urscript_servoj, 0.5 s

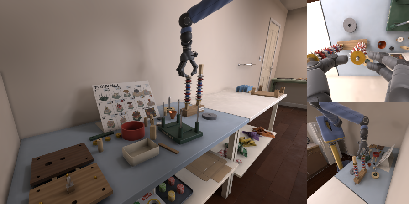R joints 47 124 -78 103 -67 14 57, 152 -939 300, -12 -1 -99, 95 30 -12, 48, tips 0 -36 158, 15 35 161, -15 35 160. Torso joints 797. Base. Camera 608 9 376, -19 -95 -25, -98 20 -1
servoj([0.8153, 2.1615, -1.3630, 1.7900, -1.1658, 0.2392, 0.9868])
rq_move(174)
set_thumb([0.000, -0.036, 0.158])
set_index([0.015, 0.035, 0.161])
set_middle([-0.015, 0.035, 0.160])
set_torso([0.797])
set_base([0.000, 0.000, 0.0000])

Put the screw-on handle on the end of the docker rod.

servoj([0.8369, 2.2385, -1.3738, 1.9667, -1.1462, 0.2084, 1.0378])
rq_move(181)
set_thumb([0.000, -0.034, 0.159])
set_index([0.015, 0.033, 0.160])
set_middle([-0.015, 0.033, 0.160])
set_base([0.000, 0.000, 0.0002])
